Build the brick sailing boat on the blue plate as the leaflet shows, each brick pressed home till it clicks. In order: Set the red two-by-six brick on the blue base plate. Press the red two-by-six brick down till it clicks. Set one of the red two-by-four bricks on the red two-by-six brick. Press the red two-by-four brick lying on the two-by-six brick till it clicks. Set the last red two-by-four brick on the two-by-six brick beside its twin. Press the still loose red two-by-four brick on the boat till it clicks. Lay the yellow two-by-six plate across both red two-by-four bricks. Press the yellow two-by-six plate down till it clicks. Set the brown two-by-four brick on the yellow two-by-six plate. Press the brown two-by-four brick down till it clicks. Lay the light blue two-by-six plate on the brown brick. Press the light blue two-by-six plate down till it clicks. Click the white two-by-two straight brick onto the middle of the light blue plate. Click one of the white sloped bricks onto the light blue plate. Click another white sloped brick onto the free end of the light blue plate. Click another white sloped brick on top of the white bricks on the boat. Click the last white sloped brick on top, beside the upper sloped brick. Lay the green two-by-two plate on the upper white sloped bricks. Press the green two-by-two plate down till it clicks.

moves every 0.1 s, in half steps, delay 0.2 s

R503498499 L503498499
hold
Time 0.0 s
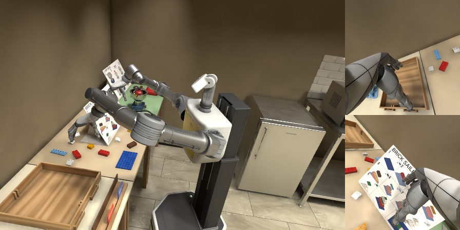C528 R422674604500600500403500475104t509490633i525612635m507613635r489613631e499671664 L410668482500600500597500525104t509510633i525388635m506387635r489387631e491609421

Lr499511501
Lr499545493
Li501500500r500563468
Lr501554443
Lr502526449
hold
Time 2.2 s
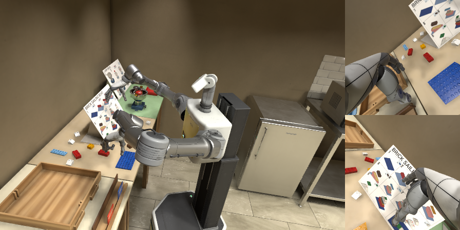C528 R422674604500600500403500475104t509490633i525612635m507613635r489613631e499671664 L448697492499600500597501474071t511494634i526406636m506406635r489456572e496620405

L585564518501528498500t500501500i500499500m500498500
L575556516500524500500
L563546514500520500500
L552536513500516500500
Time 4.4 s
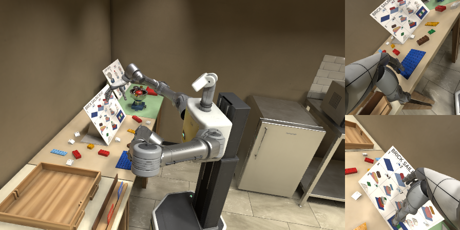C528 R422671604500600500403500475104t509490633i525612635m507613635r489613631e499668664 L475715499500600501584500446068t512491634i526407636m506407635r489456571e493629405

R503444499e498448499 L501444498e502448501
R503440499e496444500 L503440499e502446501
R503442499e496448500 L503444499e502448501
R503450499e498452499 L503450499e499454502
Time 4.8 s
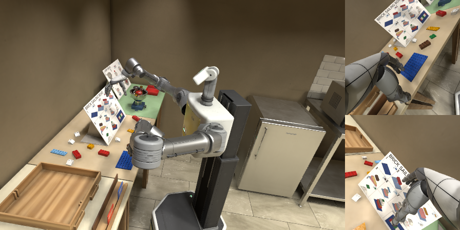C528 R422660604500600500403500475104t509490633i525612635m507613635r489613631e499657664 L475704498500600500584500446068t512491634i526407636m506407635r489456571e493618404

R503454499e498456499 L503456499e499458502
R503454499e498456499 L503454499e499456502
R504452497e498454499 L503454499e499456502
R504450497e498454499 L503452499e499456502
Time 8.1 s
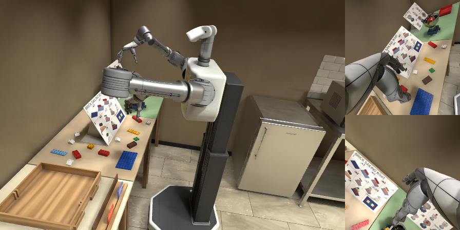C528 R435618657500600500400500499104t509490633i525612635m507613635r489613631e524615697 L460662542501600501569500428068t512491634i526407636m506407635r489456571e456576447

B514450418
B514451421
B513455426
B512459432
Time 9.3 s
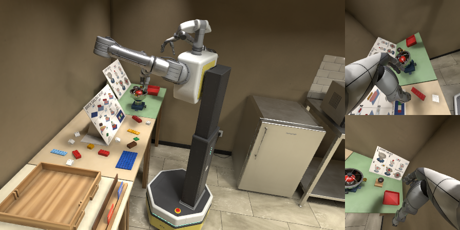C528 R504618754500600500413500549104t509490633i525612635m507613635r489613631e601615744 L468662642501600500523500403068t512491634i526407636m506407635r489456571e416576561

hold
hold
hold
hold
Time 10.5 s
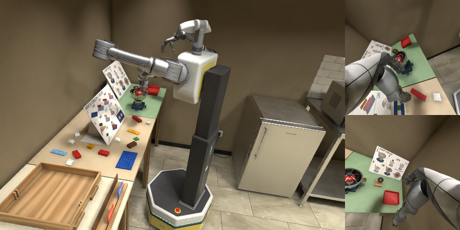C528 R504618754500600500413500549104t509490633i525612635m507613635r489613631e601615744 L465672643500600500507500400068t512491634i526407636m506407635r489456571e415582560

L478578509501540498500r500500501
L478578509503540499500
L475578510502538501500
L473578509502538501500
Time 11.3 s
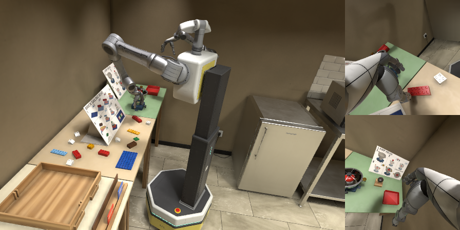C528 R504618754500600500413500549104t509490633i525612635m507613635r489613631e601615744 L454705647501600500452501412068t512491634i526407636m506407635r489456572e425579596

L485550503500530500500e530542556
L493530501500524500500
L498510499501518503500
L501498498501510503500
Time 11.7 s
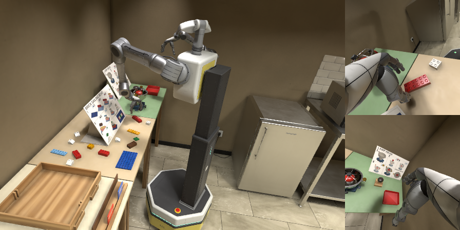C528 R504618754500600500413500549104t509490633i525612635m507613635r489613631e601615744 L450718649501600500433501426068t512491634i526407636m506407635r489456572e431587608

hold
hold
hold
L515516488t500498500i500501500m500502500
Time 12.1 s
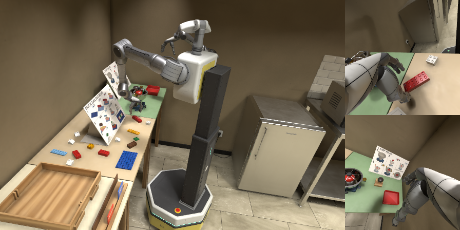C528 R504618754500600500413500549104t509490633i525612635m507613635r489613631e601615744 L450718649500600500428500431068t512491634i526407636m506407635r489456572e432587609

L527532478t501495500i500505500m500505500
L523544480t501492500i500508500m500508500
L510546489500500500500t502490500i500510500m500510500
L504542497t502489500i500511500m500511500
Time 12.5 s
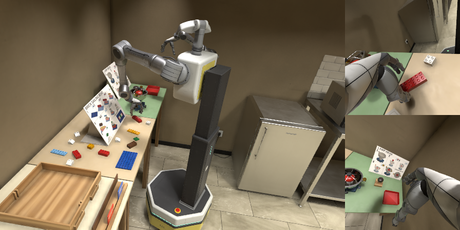C528 R504618754500600500413500549104t509490633i525612635m507613635r489613631e601615744 L453723646500600500428500430062t512488634i526410636m506410635r489456572e431592607

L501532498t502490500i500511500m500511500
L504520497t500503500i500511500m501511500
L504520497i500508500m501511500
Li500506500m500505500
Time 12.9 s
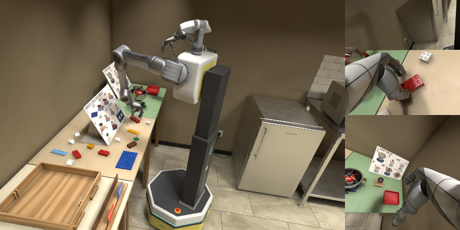C528 R504618753500600500413500549104t509490633i525612635m507613635r489613631e601615744 L454728646499600499428499430041t513481634i526424636m506423635r489456572e431596608

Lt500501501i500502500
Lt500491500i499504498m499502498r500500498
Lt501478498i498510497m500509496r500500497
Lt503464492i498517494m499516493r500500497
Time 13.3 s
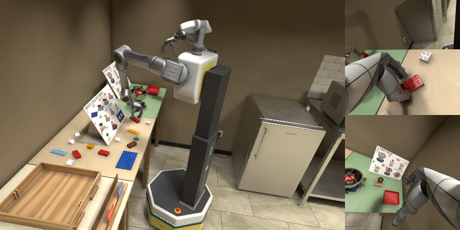C528 R504618754500600500413500549104t509490633i525612635m507613635r489613631e601615744 L454729646498600499428498430037t513483633i526431636m507430635r489456572e432596609

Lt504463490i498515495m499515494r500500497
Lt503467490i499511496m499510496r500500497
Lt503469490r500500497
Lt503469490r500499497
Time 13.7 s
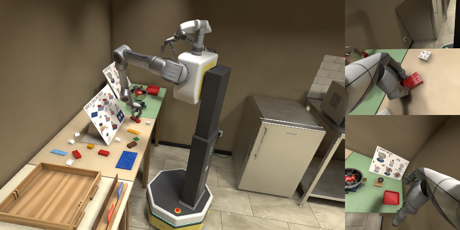C528 R504618753500600500413500549104t509490633i525612635m507613635r489613631e601615744 L453729646498600499428498430016t515473632i524442632m506440632r489456568e431596609

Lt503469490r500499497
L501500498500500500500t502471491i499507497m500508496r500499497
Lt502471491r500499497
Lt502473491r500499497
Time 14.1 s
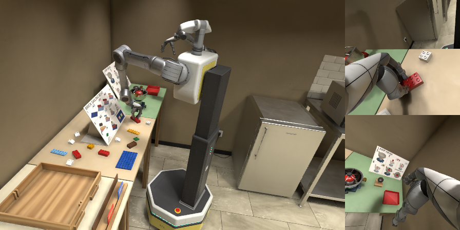C528 R504618753500600500413500549104t509490633i525612635m507613635r489613631e601615744 L453729646498600499429498430015t515473633i524442632m505440632r489455564e432595609

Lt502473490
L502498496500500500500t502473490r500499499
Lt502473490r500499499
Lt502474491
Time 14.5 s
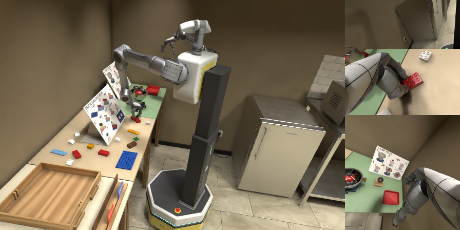C528 R504618754500600500413500549104t509490633i525612635m507613635r489613631e601615744 L453728646498600498429497430015t515471633i525441633m506438633r489454561e432595609

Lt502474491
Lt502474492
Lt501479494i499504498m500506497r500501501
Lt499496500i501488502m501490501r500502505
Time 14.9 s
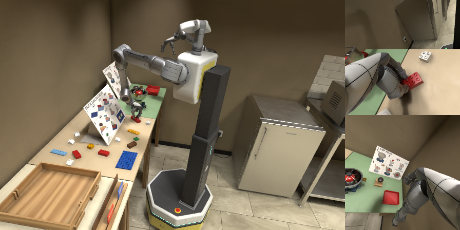C528 R504618754500600500413500549104t509490633i525612635m507613635r489613631e601615744 L453728646498600498429497430015t515471633i525441633m506438633r489453560e432595609

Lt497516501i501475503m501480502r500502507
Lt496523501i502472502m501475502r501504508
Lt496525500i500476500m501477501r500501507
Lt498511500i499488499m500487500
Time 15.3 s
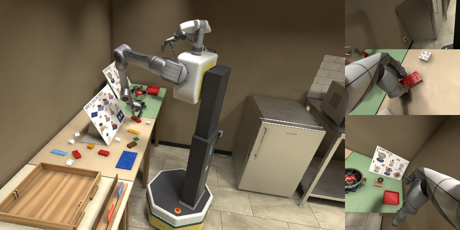C528 R504618754500600500413500549104t509490633i525612635m507613635r489613631e601615744 L453728646498600498429497430046t513481634i526418636m507420635r489456567e432595609

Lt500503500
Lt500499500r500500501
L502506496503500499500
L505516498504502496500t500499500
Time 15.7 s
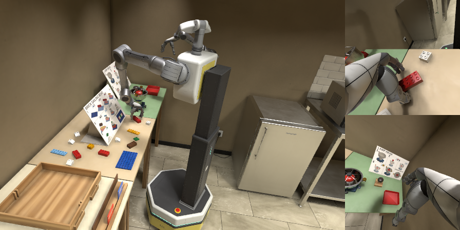C528 R504618754500600500413500549104t509490633i525612635m507613635r489613631e601615744 L453728646498600498429497430069t512493634i525407635m507407635r489456571e432595609

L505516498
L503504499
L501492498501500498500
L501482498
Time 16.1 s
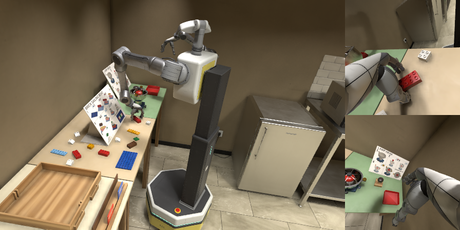C528 R504618754500600500413500549104t509490633i525612635m507613635r489613631e601615744 L454731646500600500428499431068t512491634i525407635m507407635r489457572e431598608

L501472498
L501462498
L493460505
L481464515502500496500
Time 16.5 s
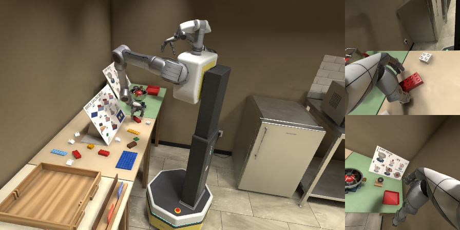C528 R504618754500600500413500549104t509490633i525612635m507613635r489613631e601615744 L454727646500600500428500431068t512491634i525407635m507407635r489457572e431596607

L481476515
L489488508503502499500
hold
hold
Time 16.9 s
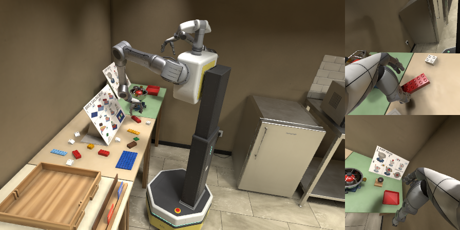C528 R504618754500600500413500549104t509490633i525612635m507613635r489613631e601615744 L451721649502600501428502431068t512491634i525407635m507407635r489457572e431590608

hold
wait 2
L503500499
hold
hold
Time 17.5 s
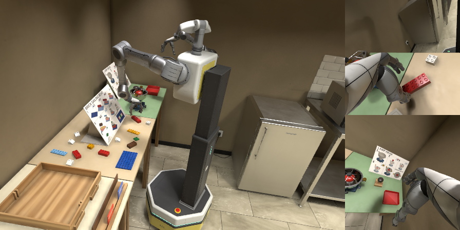C528 R504618754500600500413500549104t509490633i525612635m507613635r489613631e601615744 L451721649502600501427502431068t512491634i525407635m507407635r489457572e431590608

L501500494t500499500i500501500
L505510480t501496500i500505500m500504500
L509522469497502501500t501495500i500506500m500505500
L508534475496502503500t501495500i500505500m500505500
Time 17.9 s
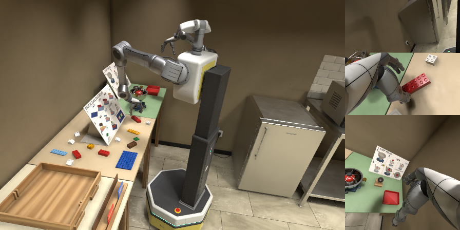C528 R504618754500600500413500549104t509490633i525612635m507613635r489613631e601615744 L451721649502600501427502431068t512491634i525407635m507407635r489457572e431590608

L505540489499502502500t500496500m500502500
L502536496t501486499i500507500m500506499r500500497
L501526498t500500501i500501500m500501500r501500500
L501514498t500502500r500500501
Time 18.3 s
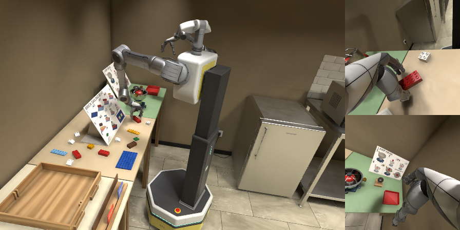C528 R504618754500600500413500549104t509490633i525612635m507613635r489613631e601615744 L452729645501600500427501432053t513483634i525414635m507413635r489457571e430597607

L502504496r500500501
hold
hold
hold
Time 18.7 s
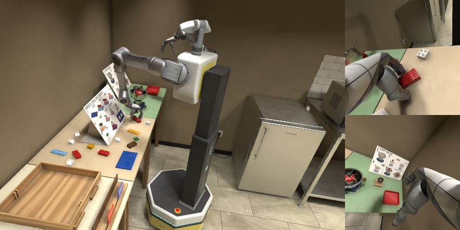C528 R504618754500600500413500549104t509490633i525612635m507613635r489613631e601615744 L452731645501600500427501432055t513485634i525414635m507413635r489457571e430599607

hold
Lt501496500i500503500m500503500
Lt501493500i500507500m500507500
Lt502490500i500510500m500510500
Lt502489500i500511500m500511500
Lt501491500i500511500m500511500
Lt501491500i500509500m500507500
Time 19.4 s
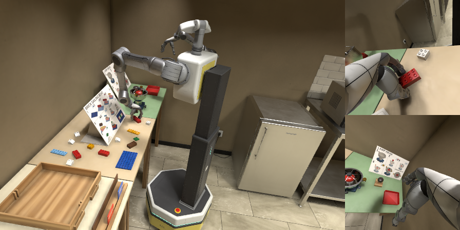C528 R504618754500600500413500549104t509490633i525612635m507613635r489613631e601615744 L452731645501600500427501432039t514477634i525422635m507421635r489457571e430599607

Lt500500501i500499500m500502500
Lt501489497i499504498m500505497r500500499
Lt502474491i498511496m500512494r500500497
Lt504464485i498518494m499517492
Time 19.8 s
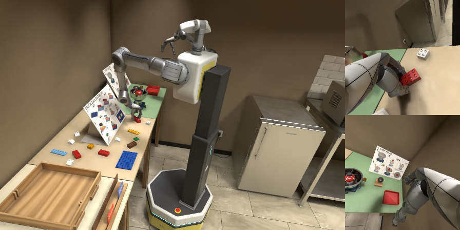C528 R504618754500600500413500549104t509490633i525612635m507613635r489613631e601615744 L452731645501600500427501432029t515473635i525427635m507428636r489457571e430599607

Lt503466486r500500497
Lt503466486i498519494m499519493r500500497
Lt503466486r500500497
Lt503466486r500500497
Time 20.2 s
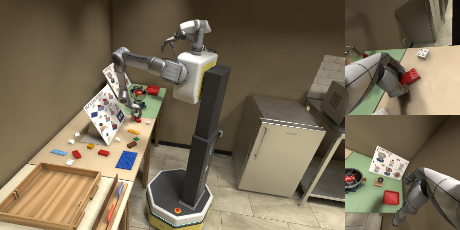C528 R504618754500600500413500549104t509490633i525612635m507613635r489613631e601615744 L452731645501600500427501432025t515470633i525428635m506428635r489457568e430599607

Lt503466486r500499497
L500488496500498500500t503466486r500499497
L500470491500492500500t503466486r500499497
L502458483500486500500t503466486r500499498
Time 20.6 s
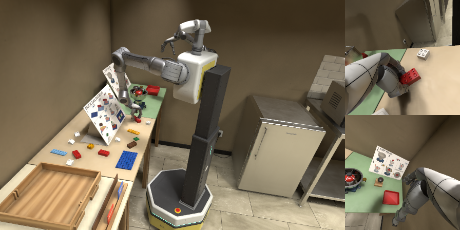C528 R504618754500600500413500549104t509490633i525612635m507613635r489613631e601615744 L452731645501600500427501432025t515470634i525429635m507429635r489456564e430598607

L501460471500478500500t503466486r500499498
L501470458500470500500t503466486r500498499
L502480443500464500500t503466486
L501486431501462498500t503466486
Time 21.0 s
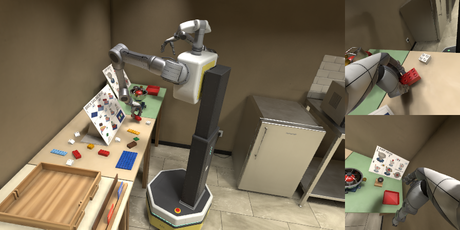C528 R504618754500600500413500549104t509490633i525612635m507613635r489613631e601615744 L452724642500600500433500425025t515470634i525429635m507429635r489455561e426593601

L503488423501460498500t503466486
L503492419501460498500t503466486
L503494419501462498500t503466486e485570309
L504494417501462498500t503466486e508572311
